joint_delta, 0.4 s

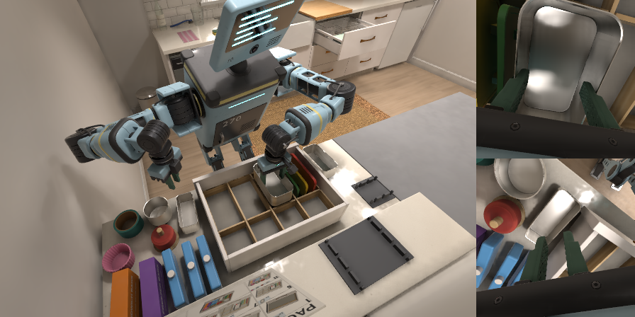R joints 132 91 -84 136 -73 107 -171, 297 -390 196, 0 0 -100, -62 79 0, 22. L joints 121 5 -94 96 96 -86 82, 417 -58 105, 0 0 -100, -15 -99 0, 68. Torso joints 425. Base. Camera 825 -419 802, -60 32 -73, 52 85 -6

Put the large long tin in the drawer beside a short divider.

R499501499500499499500500 L466500475504462528506503 B500500500
